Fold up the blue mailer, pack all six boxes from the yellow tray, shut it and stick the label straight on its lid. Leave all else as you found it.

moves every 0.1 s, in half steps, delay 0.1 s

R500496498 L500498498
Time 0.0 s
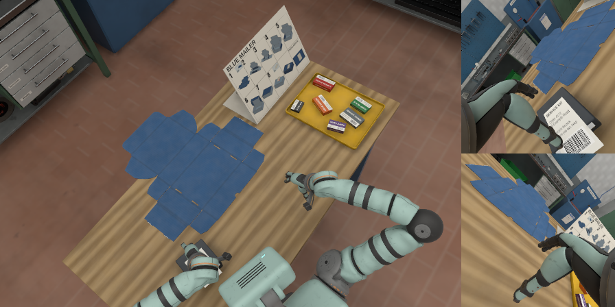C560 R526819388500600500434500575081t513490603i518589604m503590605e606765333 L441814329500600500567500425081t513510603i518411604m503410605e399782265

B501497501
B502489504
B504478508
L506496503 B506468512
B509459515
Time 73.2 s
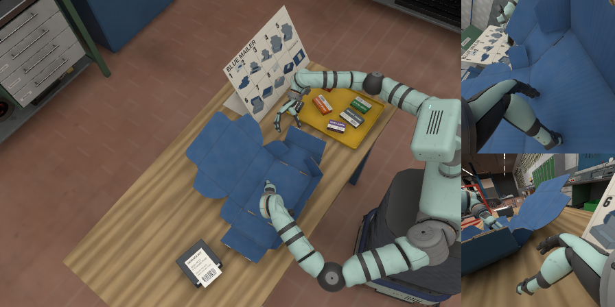C560 R526840466519557420402507482070t513498605i518580606m504580605e613818499 L501850394484599504494503400081t515508602i518419606m504410605e548817312

R500500500 L504522499t498497501
R506500503500502500500 L508522501494504499500t497497501 B502499502
R517500507500504500500 L511522508494506499500i504508502 B504498507
R527500512500504500500 L516522514494508499500 B507496512
R532500515500506500500 L520522517496510499500 B509495515
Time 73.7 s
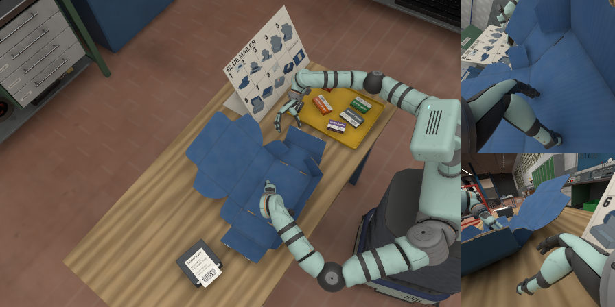C560 R526840466519558420402507482070t513498605i518580606m504580605e614819501 L501850394484599504494503400081t514508602i518419606m504410605e547817312

R536500517498508498500 L523522522496512499500i504508501 B510494517
R540500518498506498500 L523522522496510499500i504507501 B511493518
R538500516500506500500 L523522522496510499500i505506501 B511494518
R532500515500506500500 L521522519494510501500 B510495516
R527500510 L516524512494508501500i504505501 B508495513
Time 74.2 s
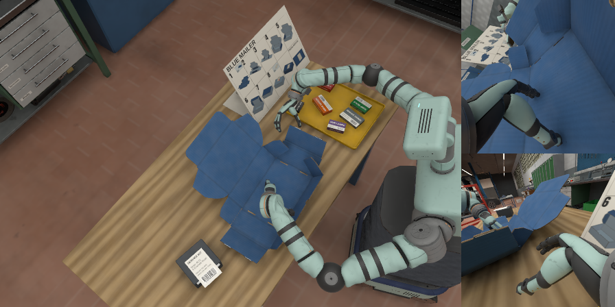C560 R526840466518557420402507483070t513498605i518580606m504580605e614819510 L501850394484599504494503400081t514508602i518419606m504410605e547818311

R519500507498502500500 L513524508496506499500 B506497509
R508498503 Li504505501 B503499504
hold
Li504504500
Lt499499500
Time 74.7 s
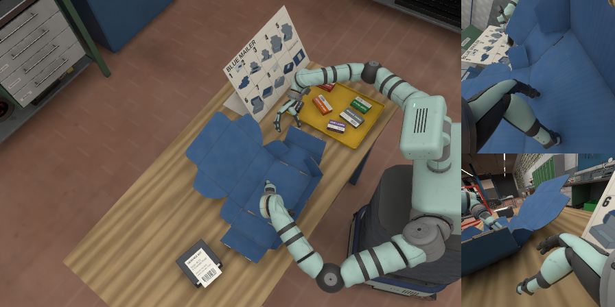C560 R526840466519557420402507482070t513498605i518580606m504580605e613819514 L501850394484599504494503400080t513507602i518419606m504410605e546818311

Li503504501
L502522498
hold
Li503505501
hold
Lt500499500i503504500
R498500498 L500500500500500500500
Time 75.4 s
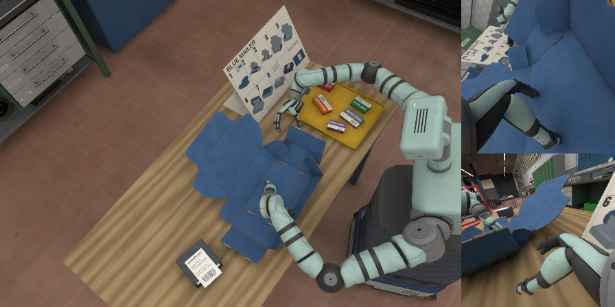C560 R526840466519557420402507482070t513498605i518580606m504580605e613819514 L501850394484599504494503400080t513507602i518419606m504410605e546818311

R484514488495494503500
R468528471492488511500 L500500498i502503501
R459532462492488513500 Lt500501500i500503501
R454528457492488511500 Lt500500501
R449518444495492505500e433530432 Lt500503501
